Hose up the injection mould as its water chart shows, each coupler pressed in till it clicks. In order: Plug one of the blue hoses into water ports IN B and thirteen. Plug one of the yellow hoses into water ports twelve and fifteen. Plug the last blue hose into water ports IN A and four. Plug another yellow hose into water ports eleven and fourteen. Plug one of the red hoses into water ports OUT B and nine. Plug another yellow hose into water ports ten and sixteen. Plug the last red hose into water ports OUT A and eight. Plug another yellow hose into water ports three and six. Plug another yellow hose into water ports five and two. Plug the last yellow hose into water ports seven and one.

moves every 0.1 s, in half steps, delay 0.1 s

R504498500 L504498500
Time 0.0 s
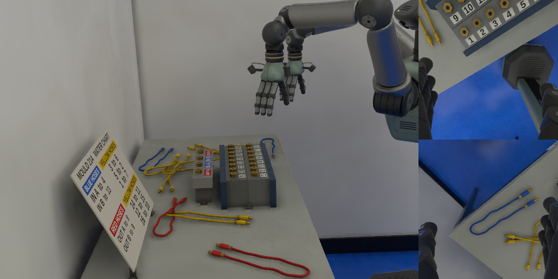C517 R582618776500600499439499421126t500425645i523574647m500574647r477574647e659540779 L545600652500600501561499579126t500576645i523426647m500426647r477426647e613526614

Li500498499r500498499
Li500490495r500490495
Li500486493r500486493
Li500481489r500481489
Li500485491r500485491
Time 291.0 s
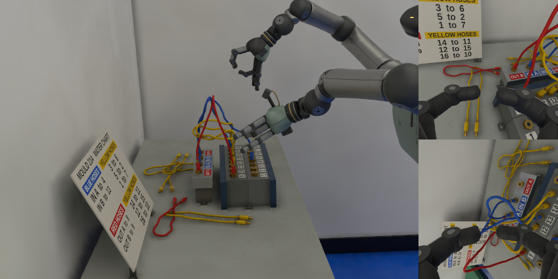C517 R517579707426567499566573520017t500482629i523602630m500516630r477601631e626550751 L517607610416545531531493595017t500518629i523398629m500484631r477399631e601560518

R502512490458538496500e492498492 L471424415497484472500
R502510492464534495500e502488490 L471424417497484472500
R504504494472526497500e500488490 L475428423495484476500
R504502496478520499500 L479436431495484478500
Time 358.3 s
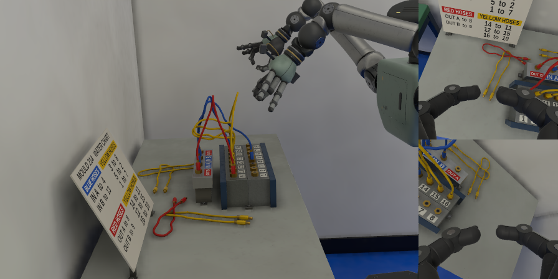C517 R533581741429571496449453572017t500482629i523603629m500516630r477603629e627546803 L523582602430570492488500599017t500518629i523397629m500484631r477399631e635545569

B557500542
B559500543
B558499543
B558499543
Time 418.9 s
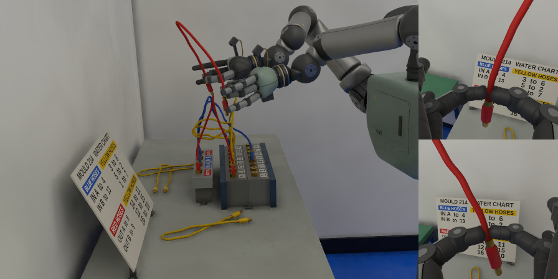C517 R489568624404519480479500598002t500488628i523578646m500508632r477577645e578536705 L501569569404519480479500598001t500511629i523423646m500492631r477423645e611529524

B470444494
B469441494
B468439495
B467437495
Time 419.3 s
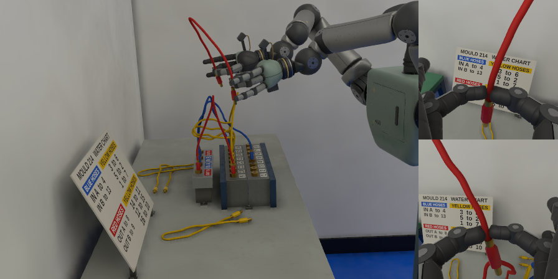C517 R497568654404519481481500598002t500488628i523578646m500508632r477577645e587536733 L508569599404519481481500598001t500511629i523423646m500492631r477423645e617529551

B466436494
B467436494
B467437494
B466436494
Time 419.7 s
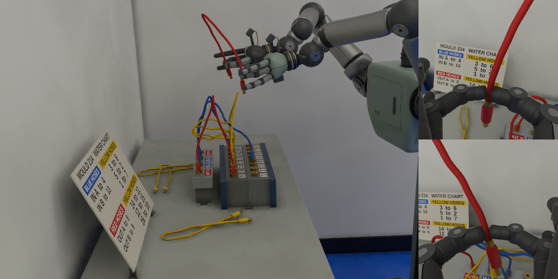C517 R506568687403519483483500598002t500488628i523578646m500508632r477577645e598536764 L516569632403519483483500598001t500511629i523423646m500492631r477423645e624529582

B467438494
B468439494
B470442495
B471445495
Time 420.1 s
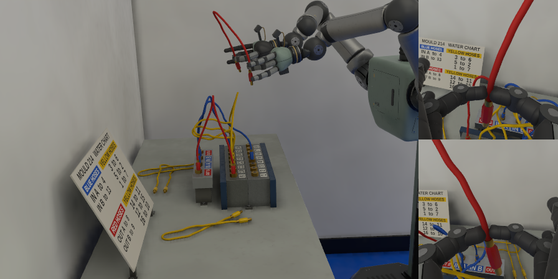C517 R516568720403519485484500599002t500488628i523578646m500508632r477577645e609536794 L525569664403519485484500599001t500511629i523423646m500492631r477423645e632529612

B473449495
B475452496
B478457497
B480461496
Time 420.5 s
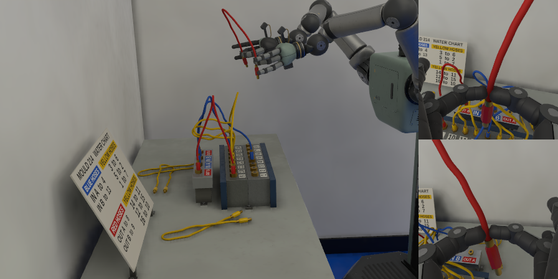C517 R524568745403519486485500599002t500488628i523578646m500508632r477577645e618536820 L532569689403519486486500599001t500511629i523423646m500492631r477423645e639529637

L502498496 B482467496
B485472497
B489478498
B492483499
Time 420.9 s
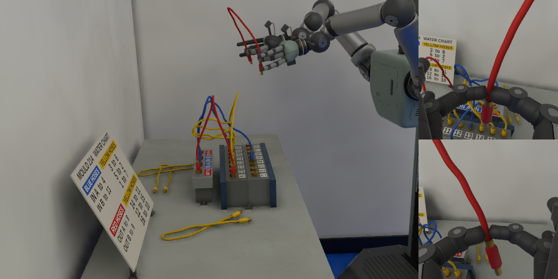C517 R530568762403519487487500599002t500488628i523578646m500508632r477577645e625536836 L537568706403519487487500599001t500511629i523423646m500492631r477423645e644529654

B495490499
B497495500
hold
hold
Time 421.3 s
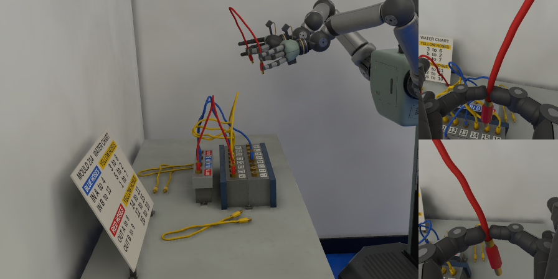C517 R531569766403519487487500599002t500488628i523578646m500508632r477577645e627536842 L538569710403519487487500599001t500511629i523423646m500492631r477423645e645529659

hold
hold
hold
hold
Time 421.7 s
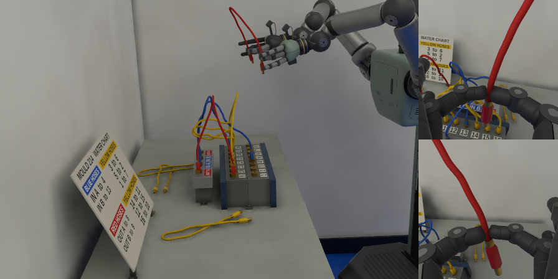C517 R531569765403519487487500599002t500488628i523578646m500508632r477577645e627536842 L538569710403519487487500599001t500511629i523423646m500492631r477423645e646529659

hold
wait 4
R500500498 L504500498
R487514486500494498500 L504508496
R473532473502488494500 L504520494500500502500
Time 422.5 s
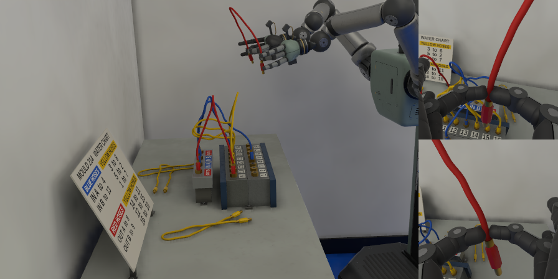C517 R531569765403519486486500599002t500488628i523578645m500508632r477577645e627536842 L539569710403519487487500599001t500511629i523423646m500492631r477423645e646529659

R456550462502482492500t500509495m500483489 L504530490500500504500
R444558454502478492500 L504538488
R438564450502474492500t500511493m500481486 L506542488500500504500
R440566448502472494500t500513492m500478484e452546490 L506542488
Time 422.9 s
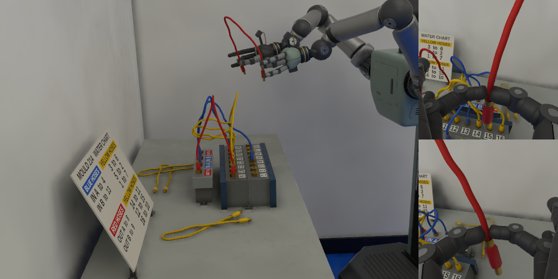C517 R520580756407525474473499596002t500489628i523578646m500508632r477577645e619543842 L539576707402517487487500599001t500511629i523423646m500492631r477423645e643531658

R438568446502472496500t500514491m500476482 L508542488498500504500
R438568444500472498500t500516489m500474479 L508542488498502504500
R438568446498472498500t500517488m500472476 L506542488500502504500
R436570446498470500500 L505544486500500504500
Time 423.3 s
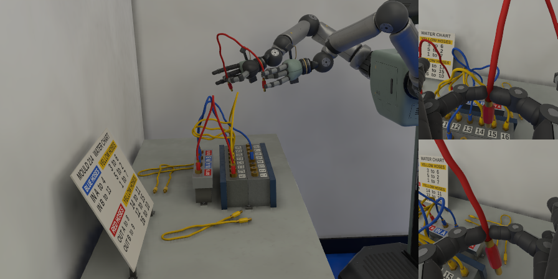C517 R506595743415529456454500589001t500489628i523578646m500508631r477577645e609553838 L540586705402514488488500599001t500511629i523423646m500492631r477423645e640534657

R438570446496470502500m500472477 L505542486500500504500e480514507
R438570446496472504500 L508544488500500504500e480516507
R438570444494472504500 L508542488500500504500e476520505
R440568442494474506500 L506542488500500504500
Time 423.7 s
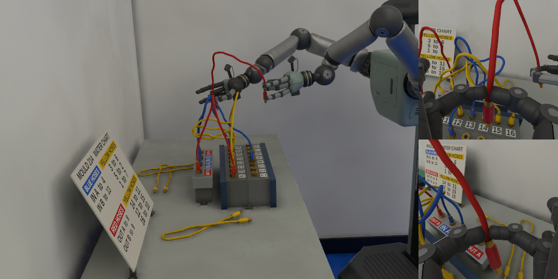C517 R492611731426527439436500577001t500489628i523578646m500507631r477577645e598567829 L541596702401511488488500599001t500511629i523423646m500492631r477423645e636537658

R446562442494478506500 L499542486500500504500
R454556440494484506500 L496544488
R466546441496490504500 L490542488498500502500e471538487
R474542439498494502500 L486540489e473546475
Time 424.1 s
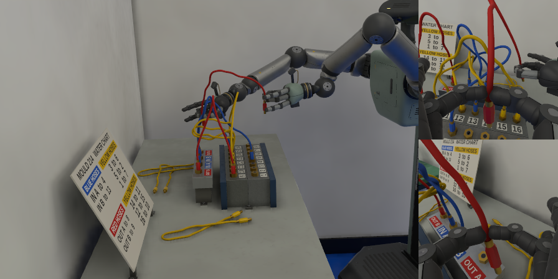C517 R480624718435522428426500567000t500489628i523578646m500507631r477577645e590585813 L539605699401509488488500599001t500511629i523423646m500492631r477423645e631542658

R477536437498498502500t500516490m500474480 L480540489e479540479
R481534437t500513492i500499500m500478484r500499501 L478542491e483534483
R484526447t500515490m500476481r500499500 L480536493t500491494m500516489e487528484
R490520460t500512493i500498500m500480486r500498501 L486526495t500489493m500519487r500499500e492516494
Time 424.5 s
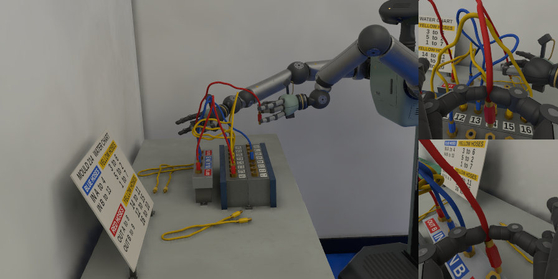C517 R475633705436521426424500565001t500489628i523577646m500507631r477577645e589599794 L534615697401509488488500599001t500511629i523423646m500492631r477423645e626551653

R499510480t500509495i500498501m500485490r500498501 L496512498m500518488r500500501
Rt500508496i500499500m500485491 Lt500492495m500514491
Ri500501500r500501500 Lr500501500
Ri500502499
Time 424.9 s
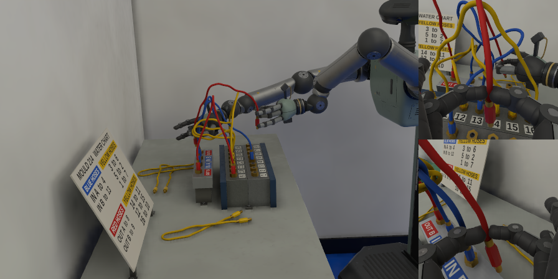C517 R473635701436521426425500566001t500489629i523575646m500508631r477575646e592607782 L532617695401509488488500599001t500511629i523423646m500492631r477422646e625553652

Rm500485490
Rr500501499
L504498504r500499500
Ri500501500
hold
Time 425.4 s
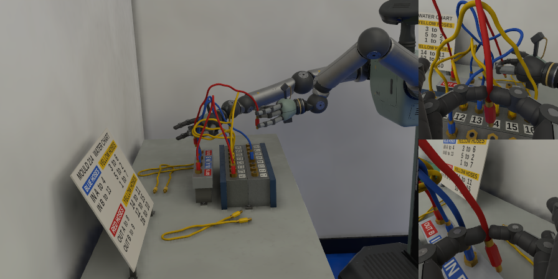C517 R473635701436521426425500566001t500488629i523577645m500508632r477577645e592607782 L533617696401509488488500599001t500511629i523423646m500492631r477423645e625553652

hold
hold
R512502508
R521508517
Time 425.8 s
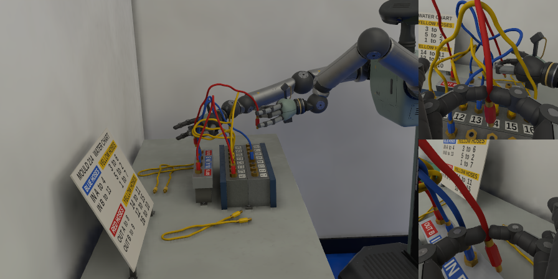C517 R473635701436521426425500566001t500488629i523578645m500508632r477577645e592607782 L533617696401509488488500599001t500511629i523423646m500492631r477422645e625553652

R523510523
R521510521
R516506511500498500500
hold
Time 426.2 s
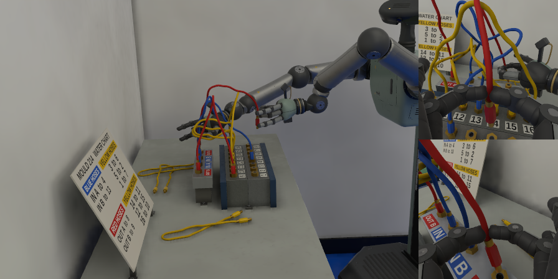C517 R476638704435521426425500566001t500488629i523578645m500508632r477577645e589603792 L533617696401509488488500599001t500511629i523423646m500492631r477422645e625553652

R504498502
hold
hold
hold
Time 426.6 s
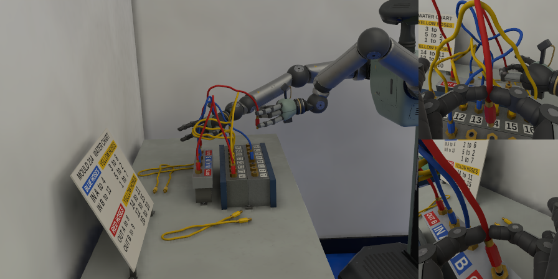C517 R477638705436521426424500565001t500488629i523578645m500508631r477577645e589602793 L533617696401509488488500599001t500511629i523423646m500492631r477422645e625553652

R506496502
R506496504
hold
hold
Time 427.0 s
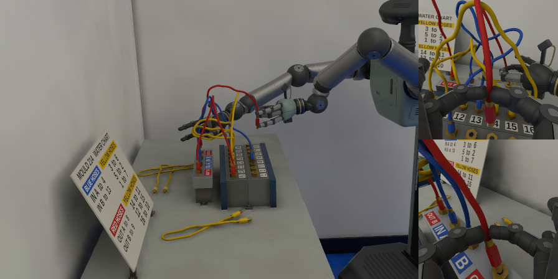C517 R477638705436521426424500565001t500488629i523578645m500508631r477577645e589602794 L533617696401509488488500599001t500511629i523423646m500492631r477422645e625553652

hold
R502502498
R502506498
R502510498
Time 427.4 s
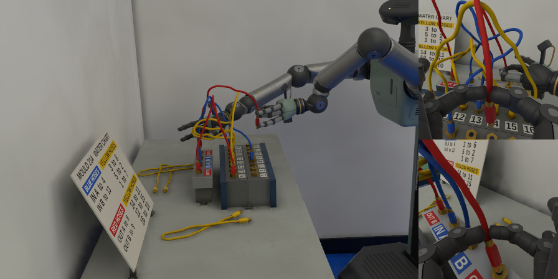C517 R477639705436521426424500565001t500488629i523578645m500508631r477577645e589602794 L533617696401509488488500599001t500511629i523423646m500492631r477422645e625553652

R500508500
R502508500
R502508500
R502508500
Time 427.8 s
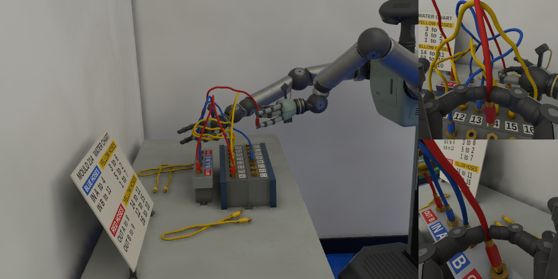C517 R476641704436521426424500565001t500488629i523578645m500508631r477577645e589605791 L533617696401509488488500599001t500511629i523423646m500492631r477422645e625553652

R502508500
Rt500510494m500483489
Rt500511493m500481486
Rt500513492m500478484
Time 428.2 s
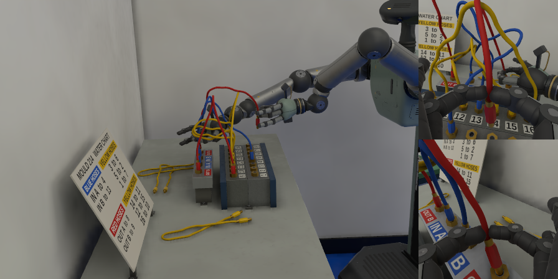C517 R476642704436520426424500565001t500489629i523578645m500507631r477577645e590607789 L533617696401509488488500599001t500511629i523423646m500492631r477422645e625553652

Rt500515490m500476481
Rt500517488m500473477
R506504510m500472477
R509504518t500517488
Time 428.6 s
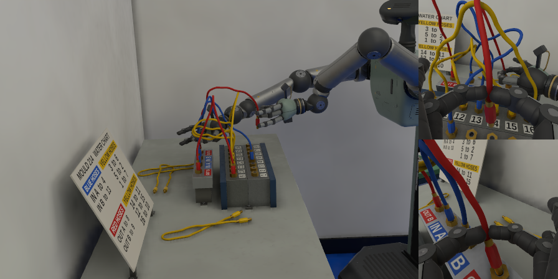C517 R476642704436520426424500565001t500489628i523578645m500507631r477577645e590607789 L533617696401509488488500599001t500511629i523423646m500492631r477422645e625553652

R507504522
R507506524
R507508522
R507508522
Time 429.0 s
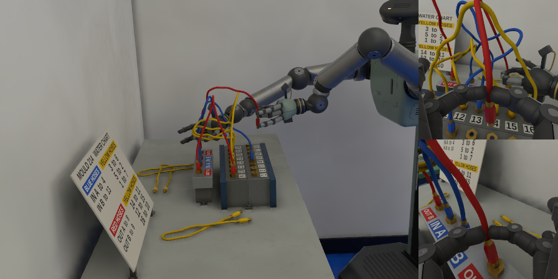C517 R477641707436520426424500565000t500489628i523578645m500507631r477577645e589605793 L533617696401509488488500599001t500511629i523423646m500492631r477422645e625553652

hold
R504508508
hold
hold
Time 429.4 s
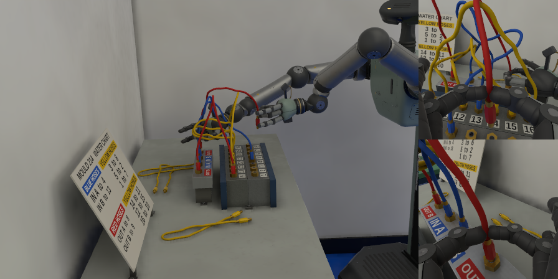C517 R477641709436520426424500565000t500489628i523578645m500507631r477577645e589604796 L533617696401509488488500599001t500511629i523423646m500492631r477422645e625553652

R504512510
R502518512
R502520510
R504526506
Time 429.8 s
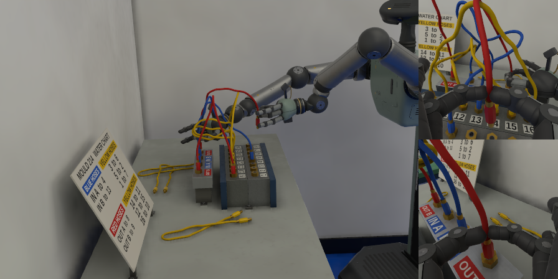C517 R477642710436520426424500565000t500489628i523578645m500506631r477577645e589605797 L533617696401509488488500599001t500511629i523423646m500492631r477422645e625553652

R504530506
R504536504
R504542504
R504546506
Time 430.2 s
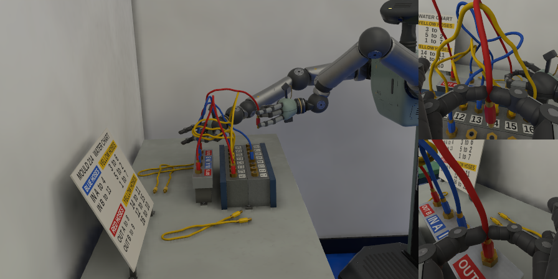C517 R477644710436519426424500565000t500489628i523578645m500506631r477577645e589606796 L533617696401509488488500599001t500511629i523423646m500492631r477422645e625553652

R504540506
R504540506
hold
hold
hold
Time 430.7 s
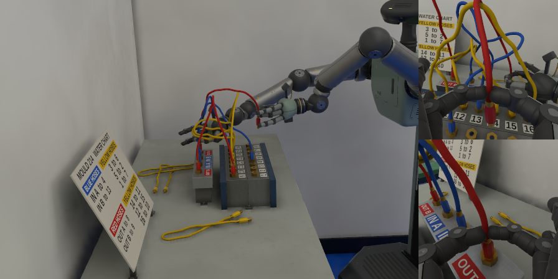C517 R477644710436519426424500565000t500489628i523578645m500506631r477577645e589608795 L533617696401509488488500599001t500511629i523423646m500492631r477422645e625553653

R504518506t500515490i500502499m500476480r500503499
R504500506t500508495i500512494m500487490r500511494
R504498506t500498500i500520488m500502498r500516491
R506498508t500495501i500518488m500508500r500518489
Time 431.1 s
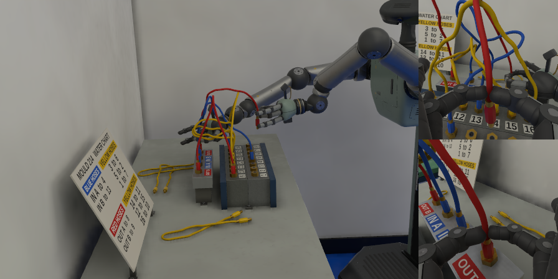C517 R477643710436521426424500565001t500488628i523585642m500507631r477584642e589606796 L532618696401509488488500599001t500511629i523423646m500492631r477422645e625553653

R517498519t500495501i500514489m500508500r500515489
R527494531502500498500t500499501m500503500r500509492
R531480535510500492500t500498500m500503500e500438544 Le498498504
R531470533517500485500t500497500m500503500
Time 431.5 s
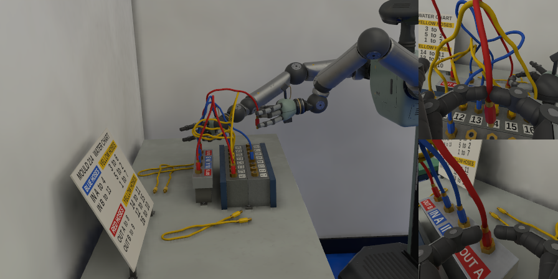C517 R480643714436523426425500566012t500484629i523602630m500514631r477599633e588601803 L532617696401509488488500599001t500511629i523423646m500492631r477422645e625553652

R531460535521500481500
R533458537523502477500t500498500 L504500506
R532450545523506477500r500504496 L505502526500504502500
R530446555521512479500 L508504552500508502500
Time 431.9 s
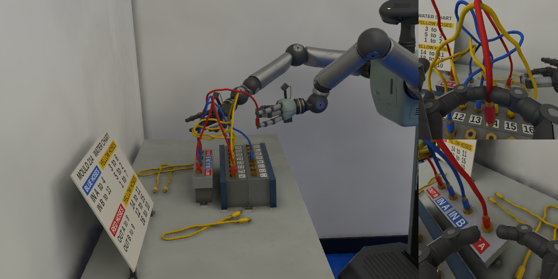C517 R487635722440543432426501567017t500482629i523602629m500517631r477598633e590582811 L533617697401509488488500599001t500511629i523423646m500492631r477422645e625553652

R529440567515522481500e527432535 L511508576500512502500
R529434577511528486500 L509514588500514502500
R529432581508532488500r500504496 L499526580500514502500
R527432581506534490500e529454535 L487536565500512502500
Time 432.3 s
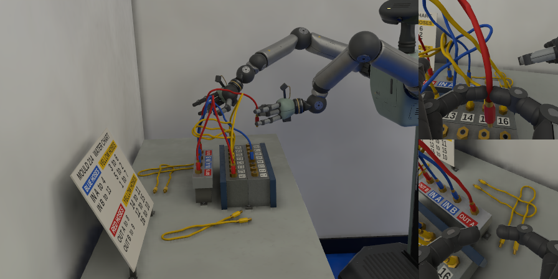C517 R493622737436556448438502579017t500482629i523603629m500517631r477598633e596565820 L533620713400508498497500600001t500511629i523423646m500492631r477422645e620556659

R525432579506536492500e529464533 L474544539t500490494m500516489
R525434577506536496500e529464525 L465550517t500489493m500518487
R525434575504534498500r500504496e525472523 L468544503t500487492m500521485
R527432577504536500500e525474521 L476534501t500486490m500523482
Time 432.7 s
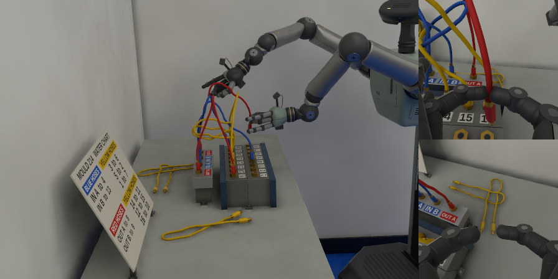C517 R498609755427561468461502592018t500482629i523603629m500517631r477598634e604555828 L526630720400507501501500600000t500511629i523423646m500492631r477422645e615558672

R527434579504536500500e527470513 L488518500500502500500t500484489m500525480
R527432577502536502500e528466507 Lt500487492i500501500m500521485r500502500
R525436571500534506500r500504497 Lt500490494m500517489r500502501
R522446561500530506500 Lt500492495m500514491
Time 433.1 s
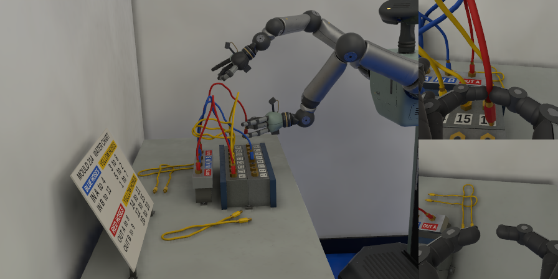C517 R503595773421560489486501599018t500482629i523603629m500517631r477597634e611548834 L524634721400507502502500600000t500510629i523424646m500493631r477424645e614559677

R516458547500522506500 Li500499500r500499500
R511470534502516504500r500504496
R507484518502510502500
Rr500504497
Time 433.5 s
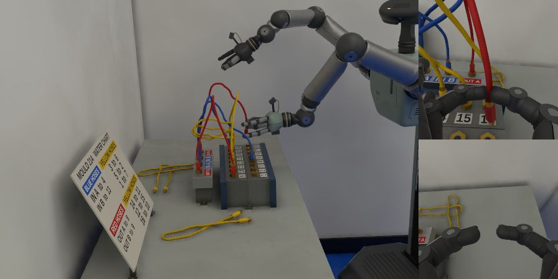C517 R505587783418557501501500600018t500482629i523603629m500517631r477600632e615544836 L524634721400507502502500600000t500511629i523423645m500492631r477423646e614559677

Rr500503498
Rr500503497
Rr500501499
Rr500502498
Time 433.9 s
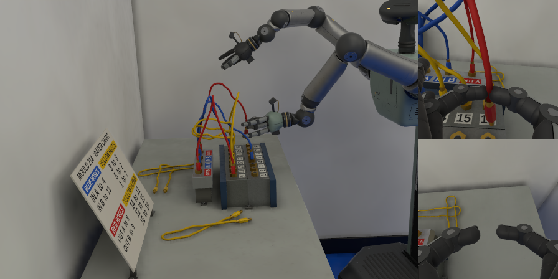C517 R505587783418557502502500600018t500482629i523603629m500517631r477601631e615543835 L524634721400507502502500600000t500511629i523423646m500492631r477423646e614559677

R502498496 L502498498
R502498494 L504498496
hold
hold
hold
